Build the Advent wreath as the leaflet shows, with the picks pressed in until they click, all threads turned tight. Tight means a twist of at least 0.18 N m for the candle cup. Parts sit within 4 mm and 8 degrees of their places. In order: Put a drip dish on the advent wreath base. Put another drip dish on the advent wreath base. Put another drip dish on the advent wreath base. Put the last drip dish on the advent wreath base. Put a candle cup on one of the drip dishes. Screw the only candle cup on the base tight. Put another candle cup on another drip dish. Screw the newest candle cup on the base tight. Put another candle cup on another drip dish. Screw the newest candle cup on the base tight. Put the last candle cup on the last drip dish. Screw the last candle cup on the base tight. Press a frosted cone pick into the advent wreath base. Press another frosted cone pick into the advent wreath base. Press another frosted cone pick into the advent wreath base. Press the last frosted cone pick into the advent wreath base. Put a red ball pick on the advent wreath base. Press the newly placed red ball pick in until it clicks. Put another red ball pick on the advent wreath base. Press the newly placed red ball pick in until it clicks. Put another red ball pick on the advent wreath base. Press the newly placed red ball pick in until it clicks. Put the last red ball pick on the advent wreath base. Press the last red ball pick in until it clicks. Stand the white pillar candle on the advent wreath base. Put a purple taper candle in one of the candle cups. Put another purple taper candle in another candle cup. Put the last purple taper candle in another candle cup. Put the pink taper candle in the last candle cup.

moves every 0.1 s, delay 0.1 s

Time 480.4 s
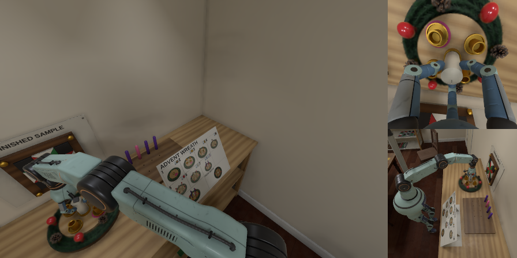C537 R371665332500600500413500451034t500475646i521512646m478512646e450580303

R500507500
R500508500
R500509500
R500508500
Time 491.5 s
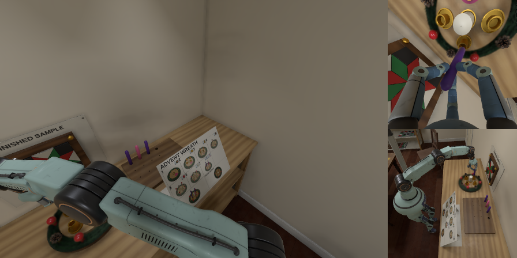C537 R354648332481594528455517412016t500485646i514508646m485509646e449573293

hold
Rm508493495
R501500501
R502500502
R503500502
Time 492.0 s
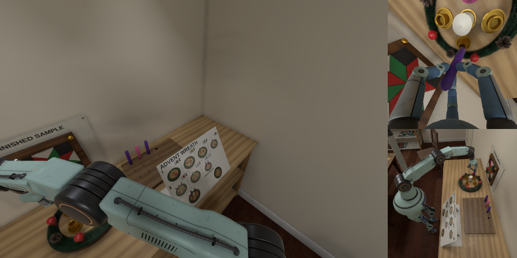C537 R354648332481594528455517412016t500485646i514508646m485508646e449573294

R502501501
R500502501
R500504500
R500504500
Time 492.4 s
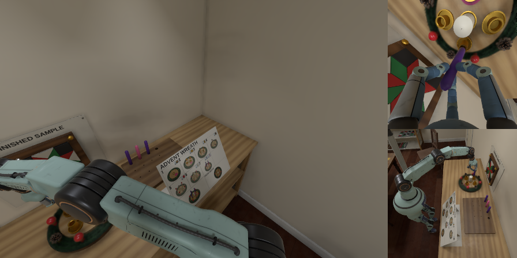C537 R354648332481594528455517412016t500485646i514508646m485508646e449573294

R500502500
R500502500
R500502500
R500502500
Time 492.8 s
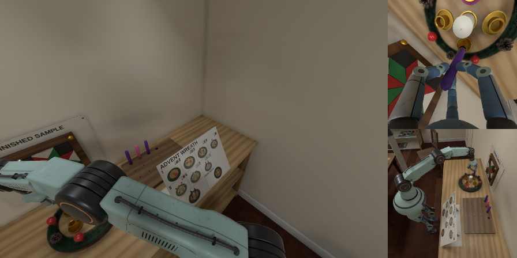C537 R355650332481594528455517412016t500485646i514508646m485508646e449573294

R500501500
R500501500
R500502500
R500502500
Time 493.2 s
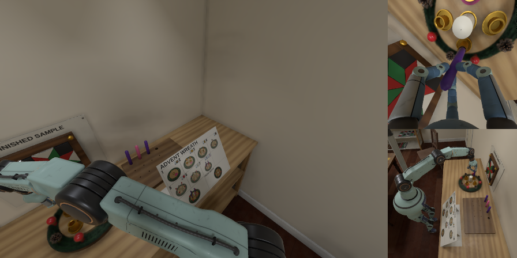C537 R354650332481594528455517412016t500485646i514508646m485508646e449573294

R500503500
R500505500
R500506500
R500506500
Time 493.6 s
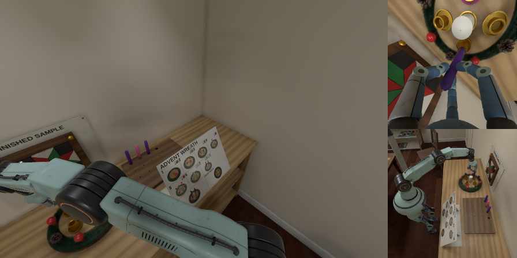C537 R354652332481594528455517412016t500485646i514508646m485508646e449574294

R500506500
R500506500
R500505500
R500505500
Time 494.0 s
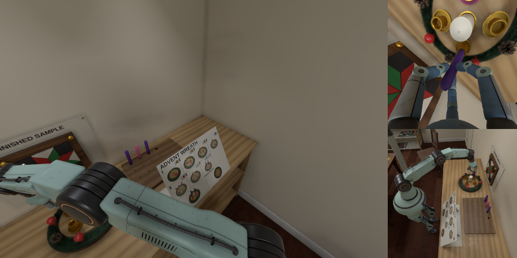C537 R355655332481594528455517412016t500485646i514508646m485508646e448575294

R500505500
R500505500t500508496m509495496
R500500500t500509495i491494495m510494495
hold
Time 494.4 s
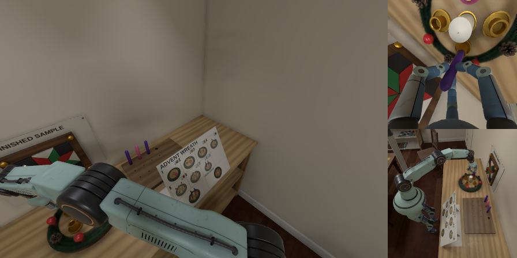C537 R354656332481594528455517412016t500485646i513508645m485508645e448575294

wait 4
Rt500505498i495497498m505497498
Rt500501500i499500500m501500500
Rt500498500i502501500m498501500
R500500501t500496500i504502500m496502500
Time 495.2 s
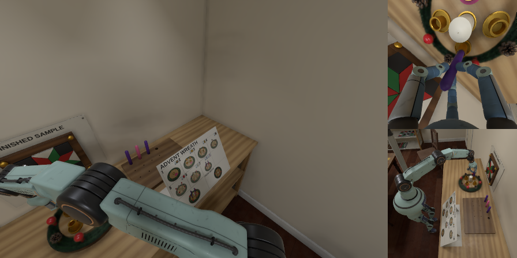C537 R355655332481594528455517412019t500483646i515509646m484509646e448575294

Rt500496500
hold
Rt500497500i502501500
Rt500497500i502501500m499501500
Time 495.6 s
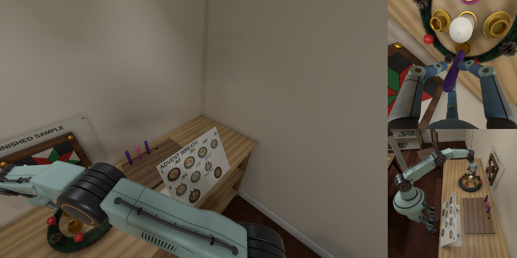C537 R355655333481594528455517412026t500479646i518510646m481511646e448575294

Rm499501501
Rt500498500i502501501
R500494500
R500484500
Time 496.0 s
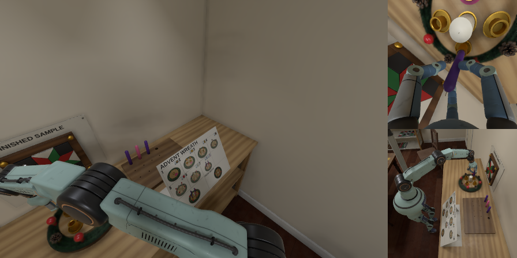C537 R355655333481594528455517412030t500477646i520511646m480511647e448575294

R501472501
R503461504
R505463509
R508476516
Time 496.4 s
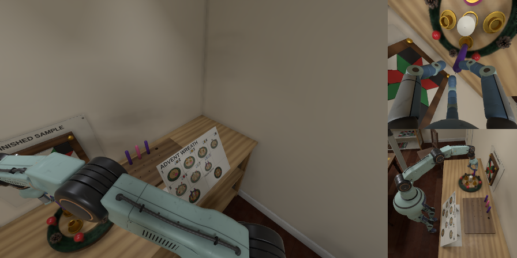C537 R355640335481594528455517412031t500476646i520512647m480512647e451569295

R512489526
R517499537
R522504547
R526505554
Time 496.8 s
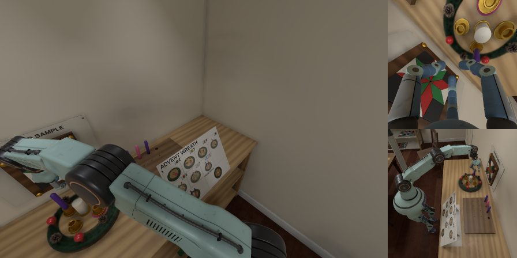C537 R363638350481594528455517412031t500476646i520512647m480512647e455565302

R528505556
R529505558501500500500
R531505557
R533505554
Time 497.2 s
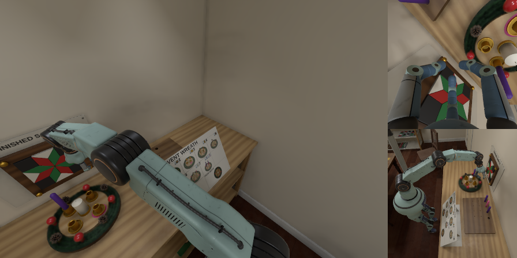C537 R373640371481594528455517412031t500476646i520512647m480512647e459565311

R536505554501500501500
R537505552
R538505550
R540506549
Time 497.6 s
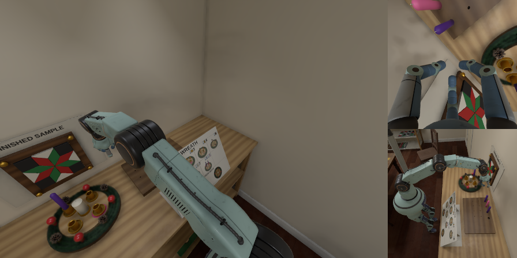C537 R389642394480594528455517412031t500476646i520512647m480512647e467564322

R542506547
R544505547501500500500
R545506546
R542508543
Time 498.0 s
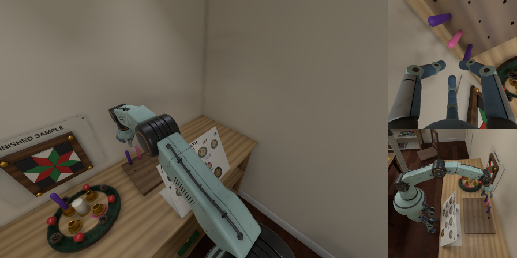C537 R409645418480594529455517412031t500476646i520512647m480512647e478567335

R537510537
R527511528
R517514517
R507517507
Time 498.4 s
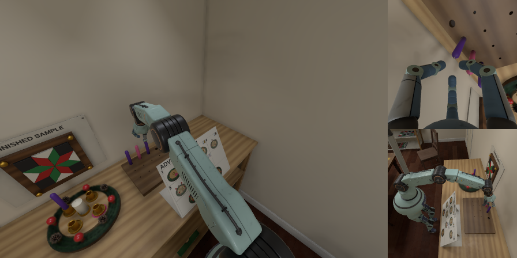C537 R421649430480594529455517412031t500476646i520512647m480512647e482571342

R501514501
hold
R500501500
hold
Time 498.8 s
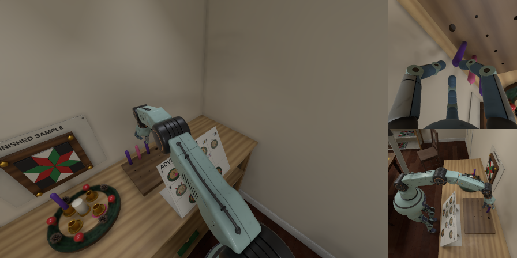C537 R422654431480594529455517412031t500476646i520512647m480512647e483574343

hold
R501509500
R501519499
R501526499
R500527500
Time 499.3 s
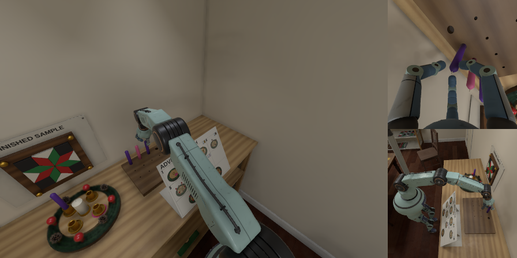C537 R423659431480594529455517413031t500476646i520512647m480512647e483575344

R500524500
R500519500
R500509500
R500503500
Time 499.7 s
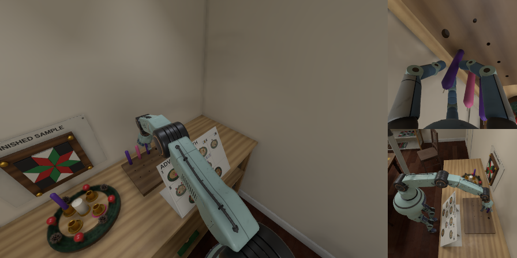C537 R423669430480594529455517412031t500476646i520512647m480512647e482581345

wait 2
Rt500505500i495497500m505498500
hold
Rm505497500
Rt500505500i495497500m505497500
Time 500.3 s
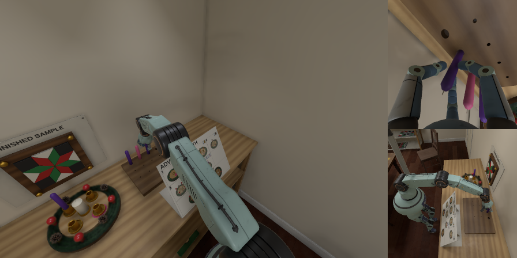C537 R423669431480594529455517413024t500480646i517510647m482510647e482581345

Rt500504500i495497500m505497500
Rt500505500i497499500m503498500
Rt500503498i494497496m506496496
Rt500508496i489494493m512493493
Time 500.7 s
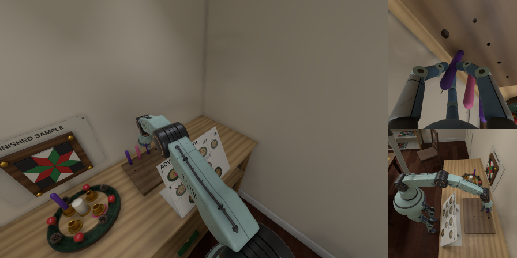C537 R423669431480594529455517413018t500483647i515508648m485509648e482581345

Rt500511494i484491490m517490490
Ri485492491m515491491
R500494500i486492492
R500485500
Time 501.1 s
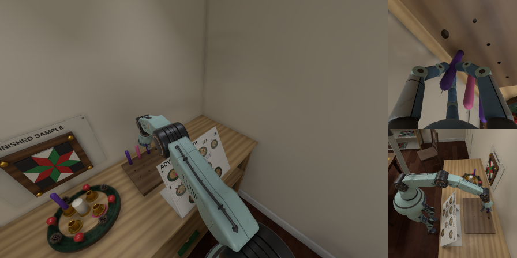C537 R423669430480594529455517412016t500484646i513508646m486508646e482580345

R500473500
R500462499
R498453496
R495444492
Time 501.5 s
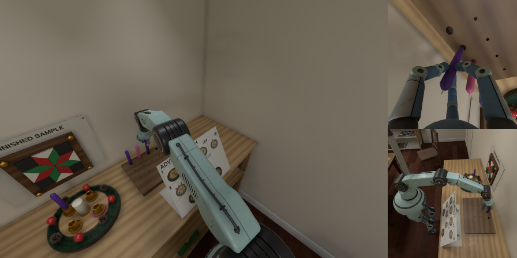C537 R423656430480594529455518413015t500484646i514507646m487508646e483572342

R490442485
R485446476499500499500
R478456466
R471470457498500499500
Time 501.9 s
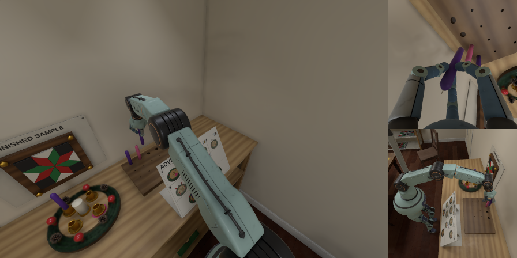C537 R419634424480594529455517413015t500484646i514507646m487508646e483562337

R467485450498500499500
R466499449498500499500
R466508448498500499500
R466513448498500499500
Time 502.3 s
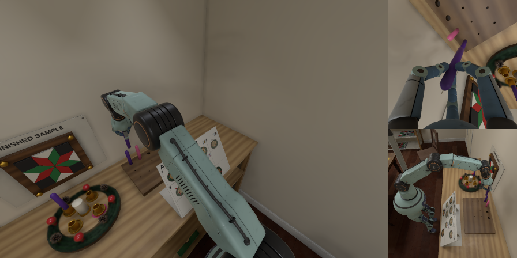C537 R405626404482595527455516412015t500484646i514507646m487508646e478553326

R466513449
R466513448499500499500
R465513447498500499500
R466514448
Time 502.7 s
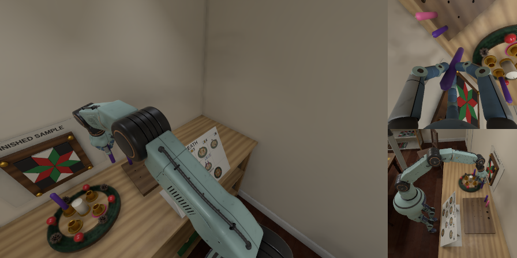C537 R391632381483595526455516412015t500484646i514507646m487508646e471552316

R467515450
R468516452499499500500
R472516458
R479516468
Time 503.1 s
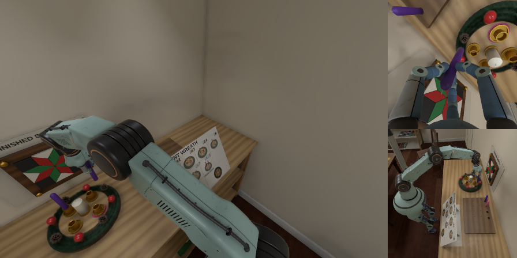C537 R375639356484596524456515412015t500484646i514507646m487508646e460557305

R488517480
R495518491
R499514499
hold
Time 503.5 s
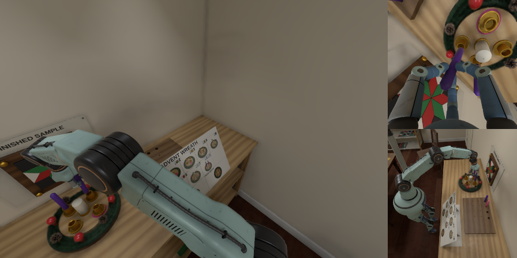C537 R370647349484596524456514411015t500484646i514507646m487508646e458561303

hold
hold
R500500501
R500500502
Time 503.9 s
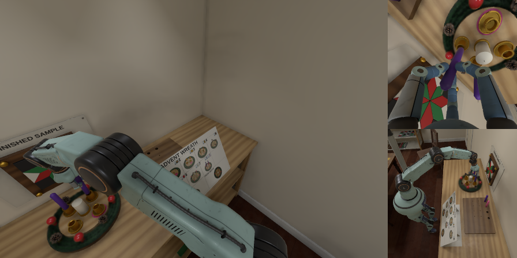C537 R370648349484596524456514411015t500484646i514507646m487508646e458561303

R501501503
R501502502
R500504500
R500504499t500511494i486493493m513491492
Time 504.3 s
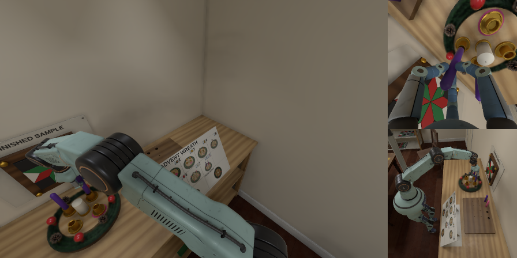C537 R371649350484596524456514411015t500484646i514507646m487508646e457561304

R500504500
hold
R500502500
hold
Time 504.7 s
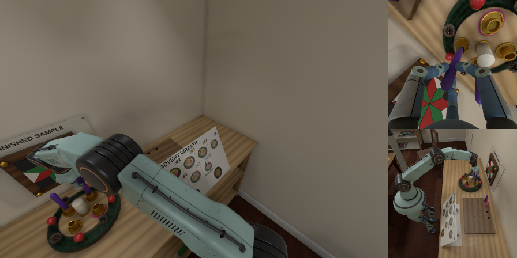C537 R371650350484596524456514411015t500484646i513508646m486508646e457562304

R500502500
hold
R500502500
hold
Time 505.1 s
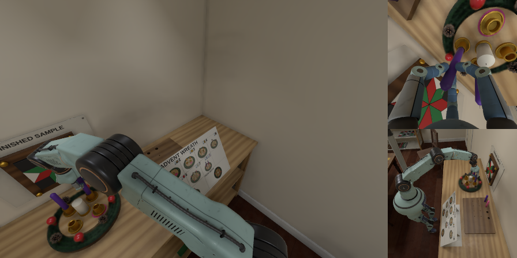C537 R371650350484596523456514411015t500484646i513508646m486508646e457562304

R500503500
R500504500
R500505500
R500505500
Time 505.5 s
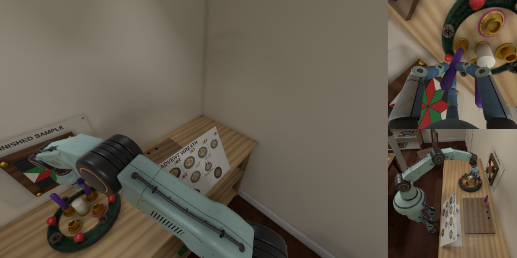C537 R371652350484596523456514411015t500484646i513508646m486508646e457563304

R500506500
R500506501
R500506501
R500506500
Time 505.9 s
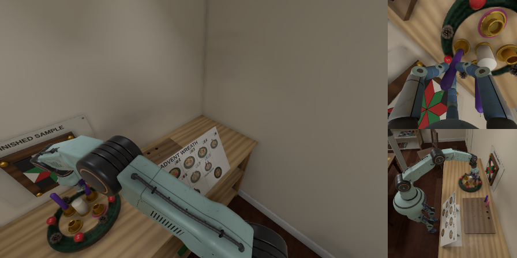C537 R371654350484596523456514411016t500484646i513508646m486508646e457564304

R500506500
R500499500
hold
hold
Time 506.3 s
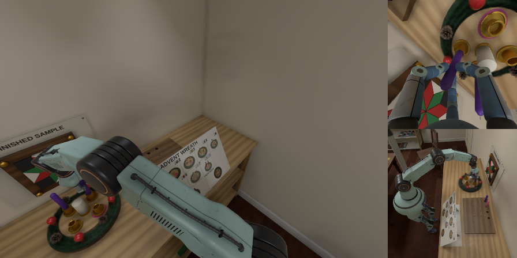C537 R371655350484596523456514411015t500484646i513508646m486508646e456564304

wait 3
Rt500508496i490494495m511493494
Rt500503499i497498499m504498499
Rt500499500i501501500m499501500
Rt500497500i503502500m497502500
Rt500495500i504503500m496502500
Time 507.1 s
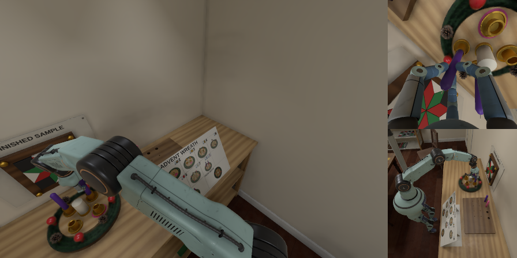C537 R371655350484596523456514411019t500482646i514508647m485509647e456564304

Rt500493500i506504500m494503500
Rt500496500i505503500
Rm497502500
R500499500
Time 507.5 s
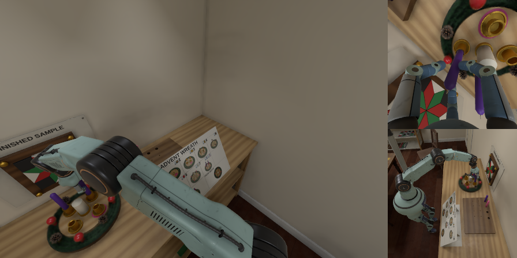C537 R371655350484596524456514411031t500476646i520512646m480512647e456564304

R500491500t500500501
R500481501
R502472504
R505469510500498499500
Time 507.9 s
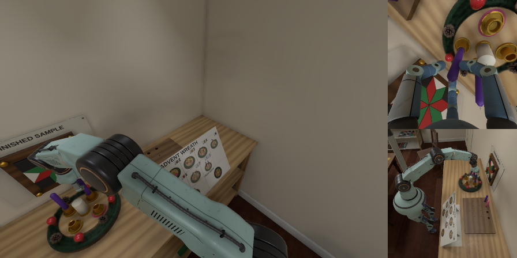C537 R371647351484596524456514411032t500476647i521512646m479512647e458561304

R510479518500496499500
R514493526500495499500
R519501538500494500500
R523504547500492501500
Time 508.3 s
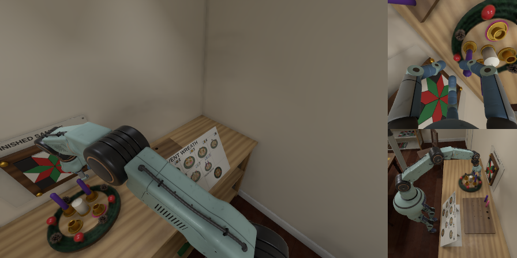C537 R375642359483596523461515409032t500476647i521512646m479512647e461559307

R527504552500491501500
R528505553500490501500
R528506554500490501500
R527506553501491501500
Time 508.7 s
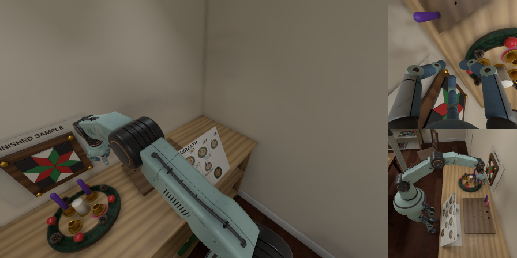C537 R387644382479596519474514404032t500476647i521512646m479512647e467560319

R526507552501491501500
R523509546501492500500
R519511537501495500500
R513513525501497500500
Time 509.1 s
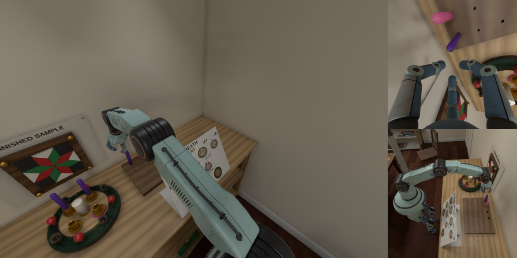C537 R397648403476596517486514402032t500476647i521512646m479512647e472568331

R506514512
R502516504
R500510500
hold
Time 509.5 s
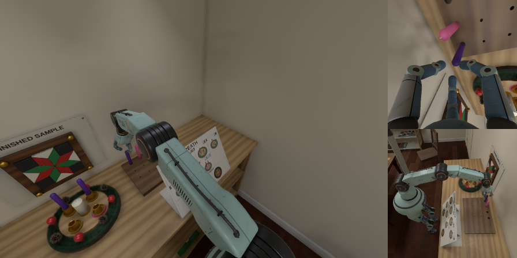C537 R400654408475595517488515402032t500476647i521512646m479512647e473574335

hold
hold
R500510500
R500519500
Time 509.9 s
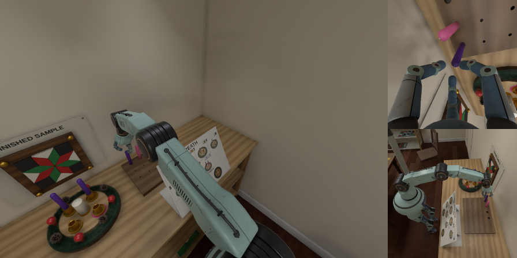C537 R400654408475595518488515402032t500476647i521512646m479512647e473574335

R500526500
R500528500
R500524500
R500518500
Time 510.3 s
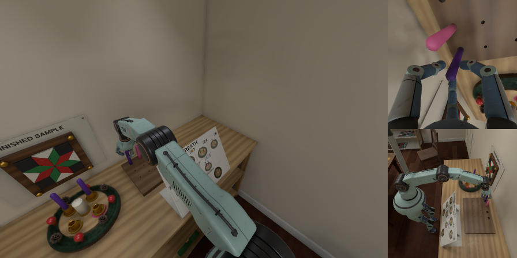C537 R400665408475595517488515402032t500476647i521512646m479512647e472579336

R500509500
hold
R500500500
hold
Rt500506500i496497500m505497500
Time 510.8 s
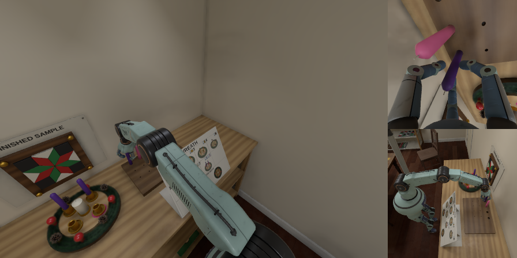C537 R400669408475595517488515402032t500476647i521512646m479512647e472581337

hold
Rt500506500
Rt500506500i496498500m505497500
Rt500506500i496498500m505497500
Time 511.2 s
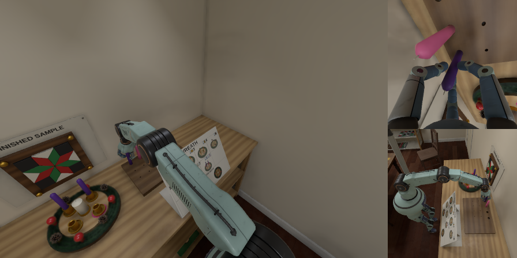C537 R400669408475595517488515402022t500482647i517510647m484509647e472581337

Rt500506500i496498500m505497500
Rt500503499i497498499m504498498
Rt500507496i491495495m510494494
Rt500511493i486492491m515491490
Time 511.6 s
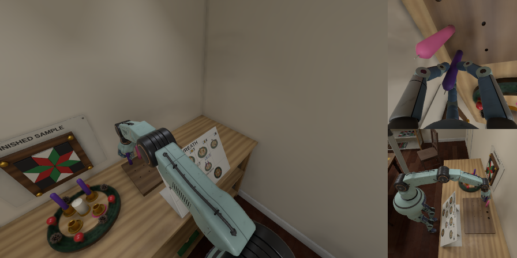C537 R400669408475595517488515402017t500485648i516509647m485509648e472581337

Rt500513493i485491491m516490490
R500498500t500512494m515491491
R500490500i485492492
R500479499
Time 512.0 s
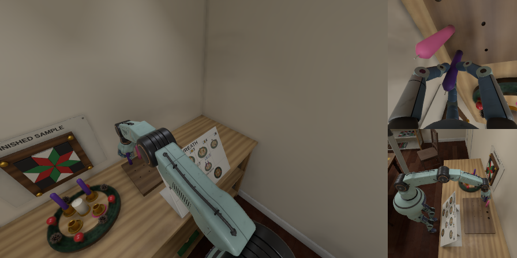C537 R400667408475595517488515402015t500486647i515508646m487508646e472580336

R500468496
R499460491500501500500
R497458475500506500500
R495462459499512500500
